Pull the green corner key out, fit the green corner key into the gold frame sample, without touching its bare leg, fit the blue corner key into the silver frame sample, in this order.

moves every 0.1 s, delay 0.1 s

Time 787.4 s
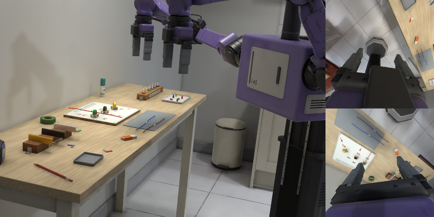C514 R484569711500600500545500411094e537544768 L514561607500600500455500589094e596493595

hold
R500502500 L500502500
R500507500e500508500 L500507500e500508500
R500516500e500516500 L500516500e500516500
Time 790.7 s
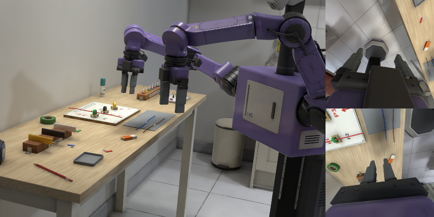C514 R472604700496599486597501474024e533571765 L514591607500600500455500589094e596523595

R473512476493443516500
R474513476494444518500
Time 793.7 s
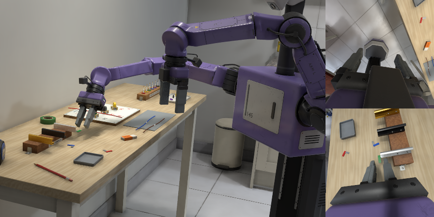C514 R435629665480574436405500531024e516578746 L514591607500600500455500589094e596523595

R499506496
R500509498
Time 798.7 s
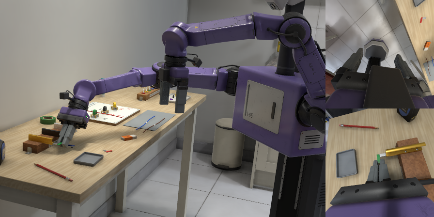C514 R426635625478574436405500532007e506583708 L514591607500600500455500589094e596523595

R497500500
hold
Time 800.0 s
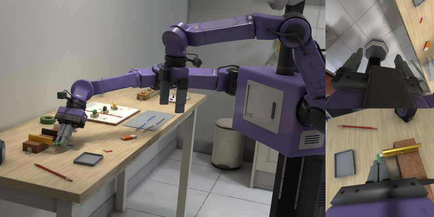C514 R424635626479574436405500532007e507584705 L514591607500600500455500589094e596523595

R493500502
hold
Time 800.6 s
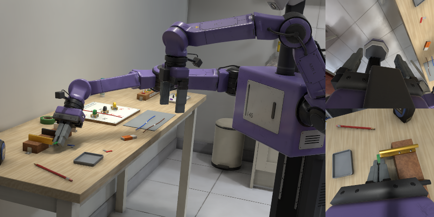C514 R422635626479574436405500531007e507586702 L514591607500600500455500589094e596523595

hold
R501500500
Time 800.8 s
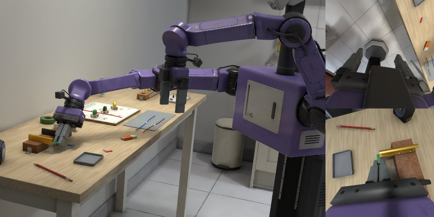C514 R422635626479574436405500532007e507585702 L514591607500600500455500589094e596523595

hold
hold
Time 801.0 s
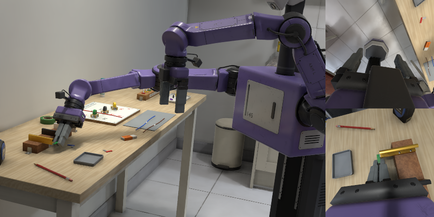C514 R422635626479574436405500532007e507585703 L514591607500600500455500589094e596523595

hold
hold
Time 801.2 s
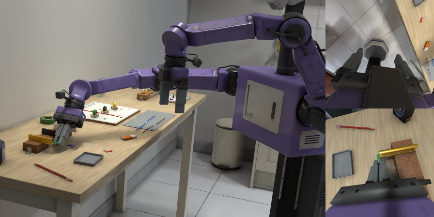C514 R422635626478574436405500532007e507585703 L514591607500600500455500589094e596523595

R500499500500500500511
hold
hold
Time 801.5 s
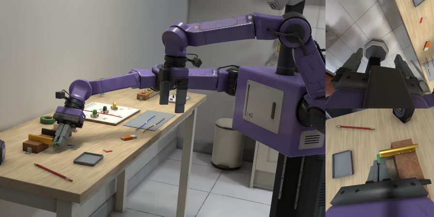C514 R422635626478574436405500532012e507585703 L514591607500600500455500589094e596523595

hold
R501498500
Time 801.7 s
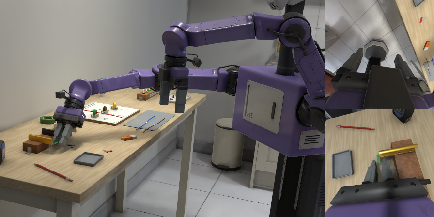C514 R422635626478574436405500532018e507585703 L514591607500600500455500589094e596523595

R501496502
R502490505
R503483509
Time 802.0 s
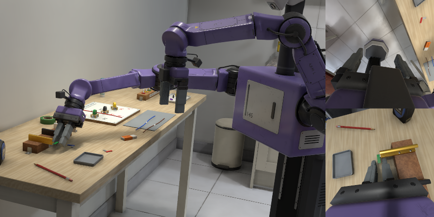C514 R423635626478574436405500532018e507585704 L514591607500600500455500589094e596523595

R504480511501499501500
R506484510502497503500
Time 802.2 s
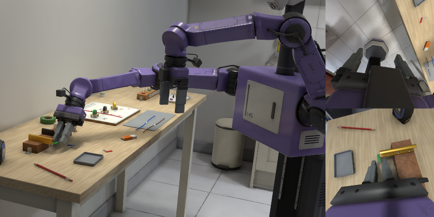C514 R423633627478574436405500532018e507584705 L514591607500600500455500589094e596523595

R507488508505494507500
R509493507509490512500
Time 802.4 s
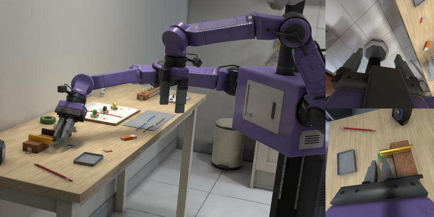C514 R424630629478574436405499531018e506581709 L514591607500600500455500589094e596523595

R510494507514486518500
R511496508518482522500
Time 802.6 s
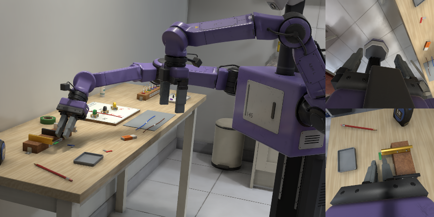C514 R425628630477575438404493528018e507580711 L514591607500600500455500589094e596523595

R512496508521479525500
R512497509523477525500
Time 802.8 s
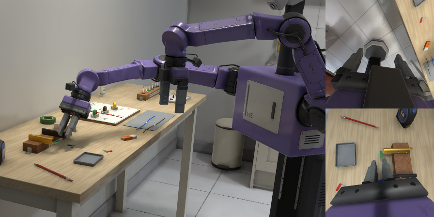C514 R426628631474578443404481518018e507577714 L514591607500600500455500589094e596523595

R512498510524476525500
R512499510525475524500
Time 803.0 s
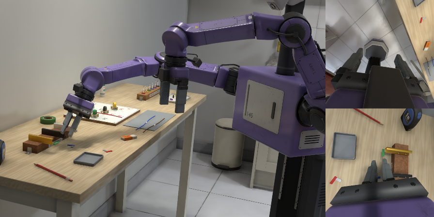C514 R428627632470580449406467504018e507574716 L514591607500600500455500589094e596523595

R512501511525475523500
R512502511526475522500
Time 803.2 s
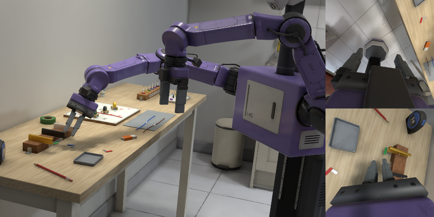C514 R430627634466582455411456487018e508571717 L514591607500600500455500589094e596523595

R511503511527475520500
R511504511528475519500
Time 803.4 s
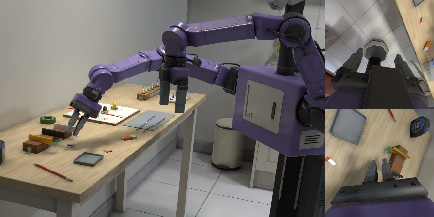C514 R432627636461584462419449470018e509568718 L514591607500600500455500589094e596523595

R510506511529475518500
R509508511529475517500
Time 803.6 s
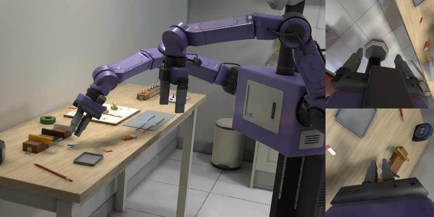C514 R433628637457585469430447452018e510565718 L514591607500600500455500589094e596523595

R506509511530475516500
R503511510531475515500
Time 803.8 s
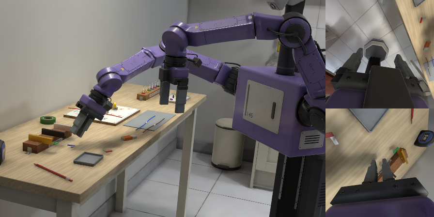C514 R435629639453585476442450436018e510562717 L514591607500600500455500589094e596523595

R499512510532475514500
R496512508532475513500
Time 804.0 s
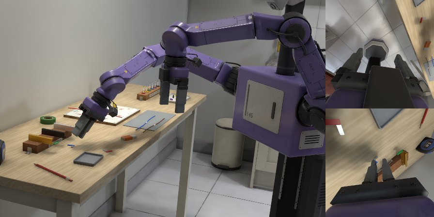C514 R436631640450585483455457422018e511560715 L514591607500600500455500589094e596523595

R493512507531477511500
R491510506529479510500
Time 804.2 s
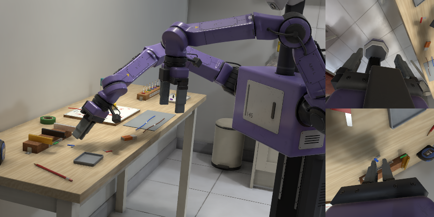C514 R435633642446583490469469410018e511559712 L514591607500600500455500589094e596523595

R492507504525483508500
R494505503519487505500
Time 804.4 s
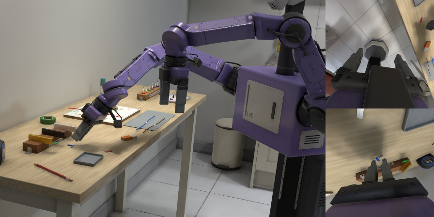C514 R434634643442582497481483403018e511558708 L514591607500600500455500589094e596523595

R496503502513492503500
hold
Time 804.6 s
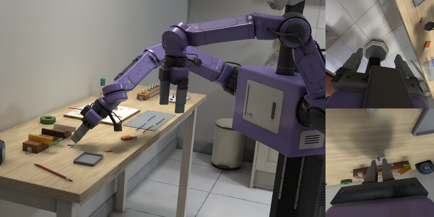C514 R433635643440580502490494401018e512558705 L514591607500600500455500589094e596523595

R499501500503498501500
hold
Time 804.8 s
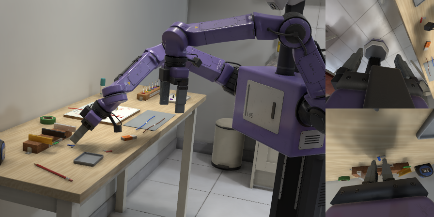C514 R432636644439579504493499400018e512558703 L514591607500600500455500589094e596523595

hold
hold
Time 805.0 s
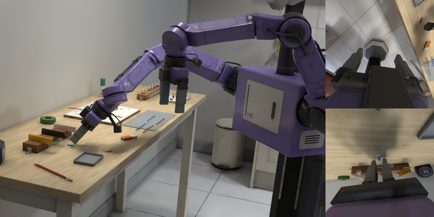C514 R432636644438579504493500400018e512558703 L514591607500600500455500589094e596523595

R498501500
R495502501
R492504501
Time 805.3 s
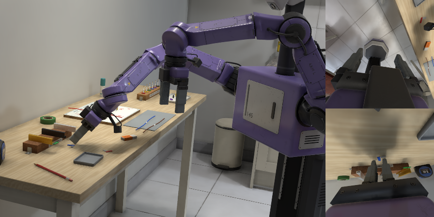C514 R432636644438579504493500400018e512558703 L514591607500600500455500589094e596523595

R490505501
R490505500
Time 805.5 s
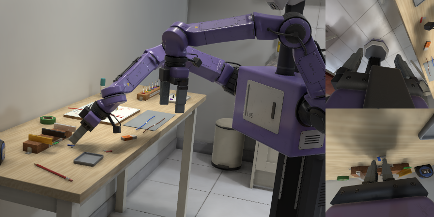C514 R431636644438579504494500400018e511559703 L514591607500600500455500589094e596523595

R491506500
R493505500
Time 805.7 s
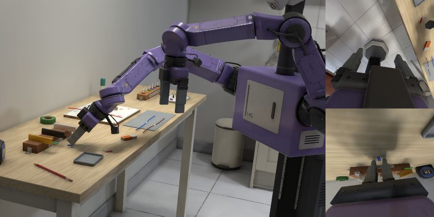C514 R430637644439579504493500400018e511560702 L514591607500600500455500589094e596523595

R495505501
hold
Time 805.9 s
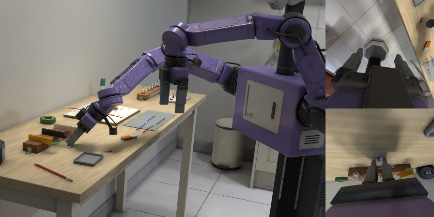C514 R428638644439579504493500400018e511561701 L514591607500600500455500589094e596523595

R499502500
hold
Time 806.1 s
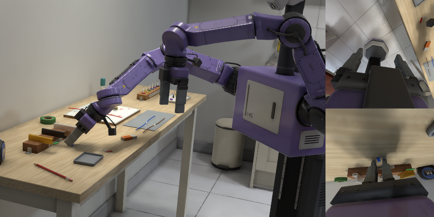C514 R428639644438579504493500400018e511562701 L514591607500600500455500589094e596523595

hold
R500501500500500500488
hold
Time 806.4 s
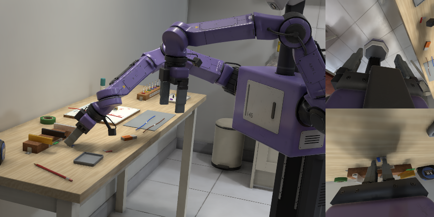C514 R428639644438579504493500400018e511562701 L514591607500600500455500589094e596523595

hold
hold
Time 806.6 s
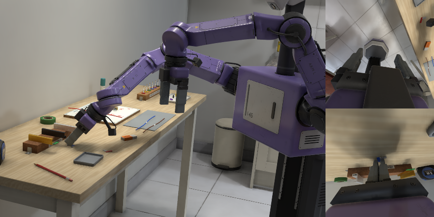C514 R428639644438579504493500400007e511562701 L514591607500600500455500589094e596523595

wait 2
R502500500500502500500
R504499501500505500500
R509498503500509500500
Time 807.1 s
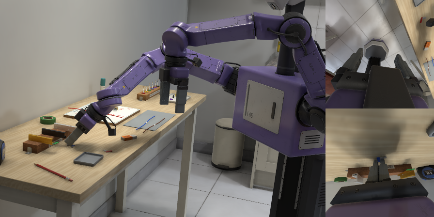C514 R428639644438579504493500400007e511562701 L514591607500600500455500589094e596523595

R513496505500514500500
R518496509500519500500
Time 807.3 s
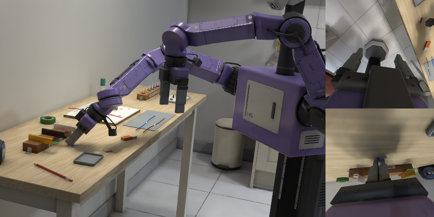C514 R429639644439579506490500401007e511561700 L514591607500600500455500589094e596523595

R520495513500523500500
R522498517500526500500
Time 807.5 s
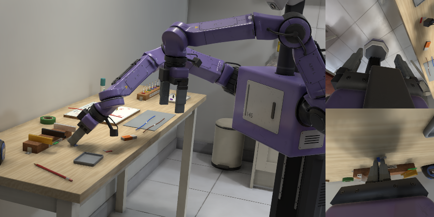C514 R431638645439579511481500402007e511560699 L514591607500600500455500589094e596523595

R521500519500526500500
R519502518500525500500
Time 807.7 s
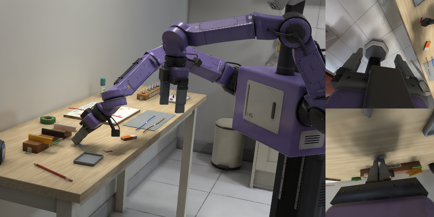C514 R434638647441579519469500405007e512559698 L514591607500600500455500589094e596523595

R516503516500522500500
R512503511500518499500
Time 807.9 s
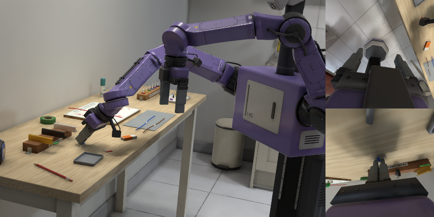C514 R437638650444579526457499410007e513558696 L514591607500600500455500589094e596523595

R508503507500513499500
hold
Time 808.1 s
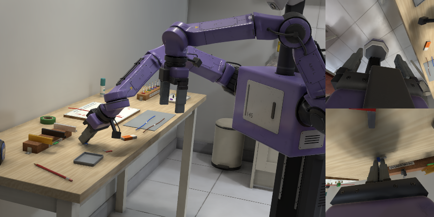C514 R440638652447579532447499415007e513558695 L514591607500600500455500589094e596523595

R502501502501504500500
hold
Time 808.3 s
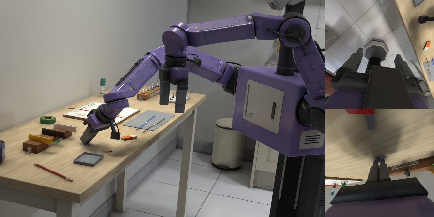C514 R441639653450579535443500418007e513558694 L514591607500600500455500589094e596523595

hold
hold
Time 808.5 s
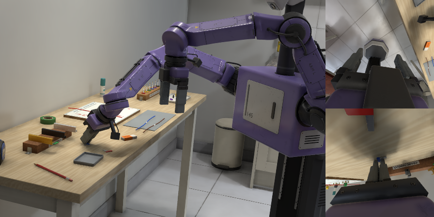C514 R441639653450579536442500419007e513558693 L514591607500600500455500589094e596523595

R500500500500500500513
hold
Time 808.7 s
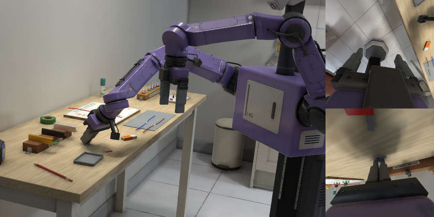C514 R441639653450579536441500419007e513558693 L514591607500600500455500589094e596523595

hold
hold
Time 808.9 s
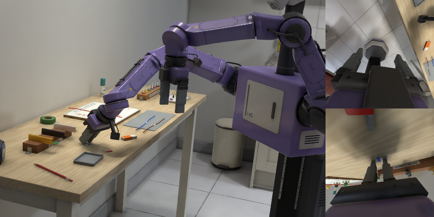C514 R441639653450579536441500419020e513558693 L514591607500600500455500589094e596523595

hold
R500498500498500498500
R499497500496500495500
R499497501493500490500
